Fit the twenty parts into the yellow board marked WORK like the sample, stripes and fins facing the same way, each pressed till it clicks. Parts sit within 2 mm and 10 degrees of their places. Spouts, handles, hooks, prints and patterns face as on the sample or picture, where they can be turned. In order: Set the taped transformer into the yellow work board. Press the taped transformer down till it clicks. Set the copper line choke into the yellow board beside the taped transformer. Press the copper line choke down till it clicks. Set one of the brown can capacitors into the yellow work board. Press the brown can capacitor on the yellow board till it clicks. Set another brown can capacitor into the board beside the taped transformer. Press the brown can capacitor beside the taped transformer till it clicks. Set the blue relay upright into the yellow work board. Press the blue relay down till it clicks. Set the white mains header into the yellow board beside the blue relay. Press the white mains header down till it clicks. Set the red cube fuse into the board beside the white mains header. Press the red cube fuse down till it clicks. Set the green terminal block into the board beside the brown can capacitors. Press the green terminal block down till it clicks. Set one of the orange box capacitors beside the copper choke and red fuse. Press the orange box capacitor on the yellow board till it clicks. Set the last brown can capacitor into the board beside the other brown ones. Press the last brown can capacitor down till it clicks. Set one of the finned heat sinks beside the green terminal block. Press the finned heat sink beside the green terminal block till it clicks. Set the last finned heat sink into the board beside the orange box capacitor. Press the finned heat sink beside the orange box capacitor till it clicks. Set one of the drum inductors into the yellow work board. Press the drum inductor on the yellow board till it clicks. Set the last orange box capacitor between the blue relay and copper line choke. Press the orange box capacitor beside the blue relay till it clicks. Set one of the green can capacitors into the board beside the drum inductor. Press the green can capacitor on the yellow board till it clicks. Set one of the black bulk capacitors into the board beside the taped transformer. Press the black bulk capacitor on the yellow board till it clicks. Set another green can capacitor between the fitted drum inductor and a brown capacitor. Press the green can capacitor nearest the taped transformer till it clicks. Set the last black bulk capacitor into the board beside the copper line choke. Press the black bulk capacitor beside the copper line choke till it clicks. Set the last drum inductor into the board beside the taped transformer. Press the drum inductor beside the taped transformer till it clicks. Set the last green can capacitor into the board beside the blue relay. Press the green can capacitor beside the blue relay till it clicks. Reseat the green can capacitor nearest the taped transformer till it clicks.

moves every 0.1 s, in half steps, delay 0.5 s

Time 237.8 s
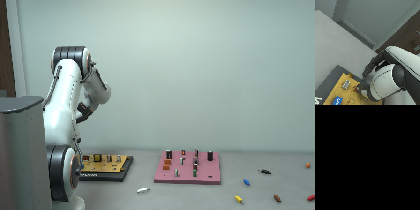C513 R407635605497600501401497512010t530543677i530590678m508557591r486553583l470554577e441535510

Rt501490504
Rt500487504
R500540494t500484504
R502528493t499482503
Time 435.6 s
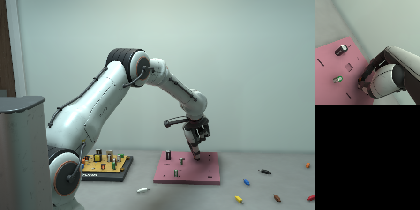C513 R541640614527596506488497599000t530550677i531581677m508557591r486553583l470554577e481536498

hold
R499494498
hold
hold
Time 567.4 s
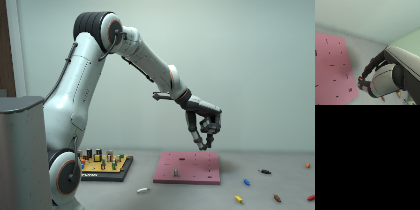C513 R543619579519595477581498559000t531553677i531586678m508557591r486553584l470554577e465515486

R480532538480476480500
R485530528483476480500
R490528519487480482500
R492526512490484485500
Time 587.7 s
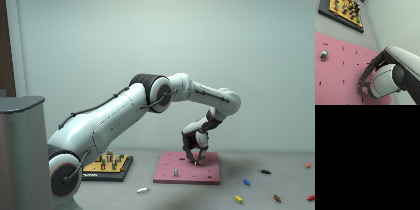C513 R539641601508599513426498567000t531551677i530583678m508557591r486553584l470554577e495554499

hold
hold
hold
hold
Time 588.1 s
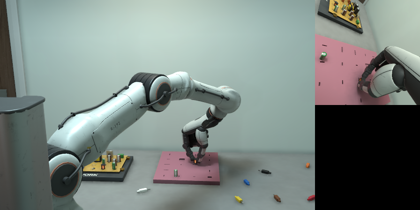C513 R539637600508599513426498567000t531552677i530584678m508557591r486553584l470554577e494552498

hold
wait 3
R492484499
R483472499
R462466498
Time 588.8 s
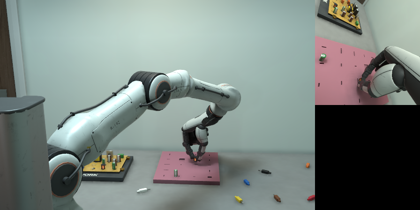C513 R539637600508599512426498567000t531552677i530584678m508557591r486553584l470554577e494552498

R439470499
R415472498501498502500
R401478497
R391482497
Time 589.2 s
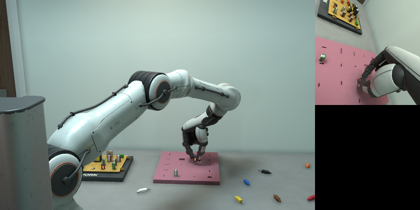C513 R538635601508599513426498567000t531552677i530584678m508557591r486553584l470554577e493549498

R388486497
R388488497500498503500
R388490497
R388490497501498502500
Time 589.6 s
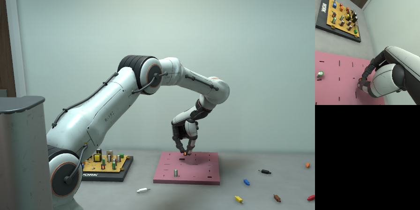C513 R523629600508599514426497567000t531552677i530584678m508557591r486553584l470554577e484534495

R390490496501498502500
R388492497
R389492499501498502500
R391492497503498503500
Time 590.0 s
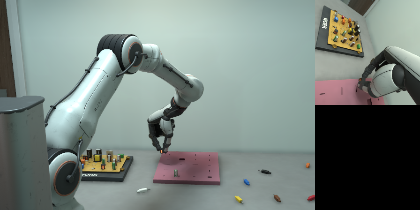C513 R499627600507599514425496567000t531552677i530584678m508557591r486553584l470554577e472523492

R391492497
R394498498501498502500
R398504497501496502500
R409514498
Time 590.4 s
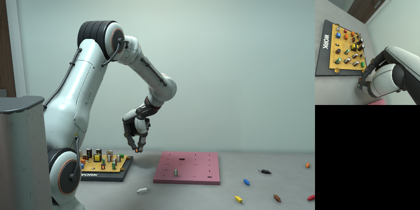C513 R475625600507599514425496566000t531552677i530584678m508557591r486553584l470554577e461515488

R428522498
R456534498
R482540497
R496534498
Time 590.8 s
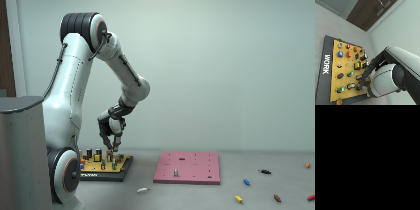C513 R451625600506599515424495565000t531552677i530584678m508557591r486553584l470554577e452511486

R502522499
R503510497501500502500
hold
R502498499501500502500
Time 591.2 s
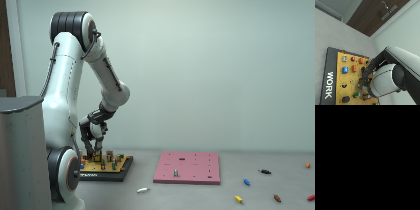C513 R437631600506599515424494564000t531552677i530584678m508557591r486553584l470554577e448513488

hold
R500498497
hold
R502500499500494500500
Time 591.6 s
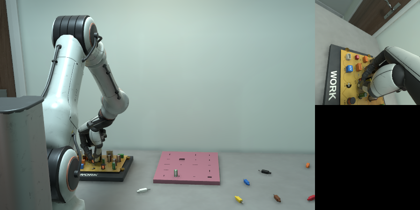C513 R437636600505599516424494564000t531552677i530584678m508557591r486553584l470554577e449514490

R504502499498490501500
R503504497498492501500
R502502499
R500502497
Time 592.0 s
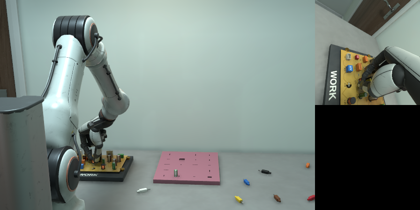C513 R437636600504599516424493564000t531552677i530584678m508557591r486553584l470554577e449514490

hold
R500500497
hold
hold
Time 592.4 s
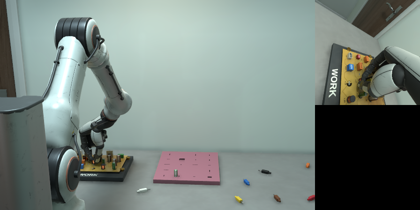C513 R437637600503599516420493560000t531552677i530584678m508557591r486553584l470554577e450515491

hold
hold
hold
R502498499
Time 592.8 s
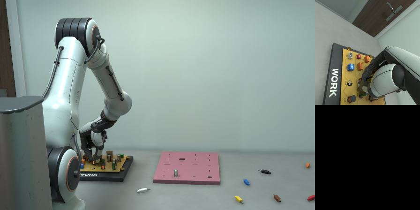C513 R437637600503599516420493560000t531552677i530584678m508557591r486553584l470554577e450515492

hold
hold
R502498499
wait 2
R500500497
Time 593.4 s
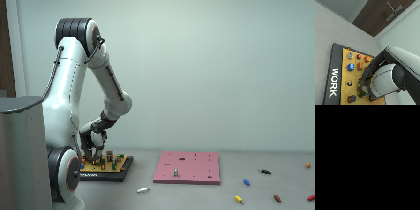C513 R437637600503599516420493560000t531552677i530584678m508557591r486553584l470554577e450515492

hold
hold
hold
Rt504497499i500499500
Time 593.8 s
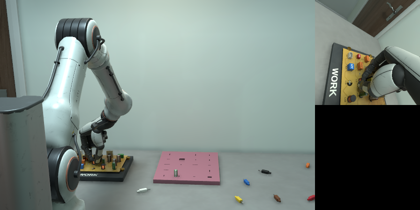C513 R438637600503599516420493560000t531552677i530584678m508557591r486553584l470554577e450515492

Rt505498499i500499500
Rt505498499i500499500
R502500499t501495500
Rt498496501i500500499
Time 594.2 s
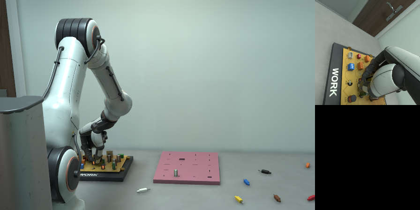C513 R437637600503599516420493560000t531552677i530584678m508557591r486553584l470554577e450515492

Rt497497501i500501500
hold
Ri500499500
Rt499501500
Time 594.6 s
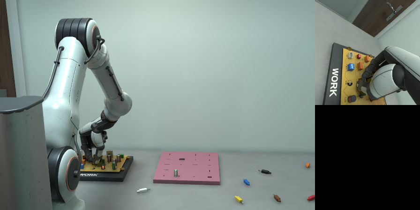C513 R437637600503599516420493560001t536549676i530584679m508557591r486553584l470554577e450516492

hold
Ri500498500
hold
R500496497i500497499
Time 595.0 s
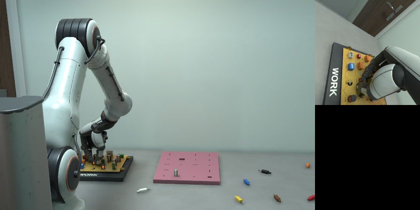C513 R438638600503599516420493560004t533546677i530585679m508557591r486553584l470554577e450516492

R500488497
R502480499498500501500
R500476500496500501500i499498499
R497476503491500502500i499499499
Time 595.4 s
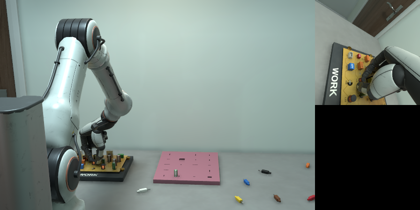C513 R438638600503599516420493560003t533547677i530584679m508557591r486553584l470554577e450516492

R491482511490500503500t499500500i500502500
R486492514485498504500t498499500i501504501
R483500517485498504500t498499500
R483502517488500505500t498499500
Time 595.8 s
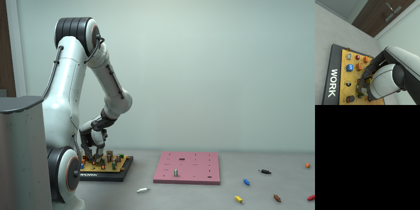C513 R438634600503599514420494560002t532546677i530582678m508557591r486553584l470554577e450515491

R489504509
R498506501498500501500
R500510497
R502514496
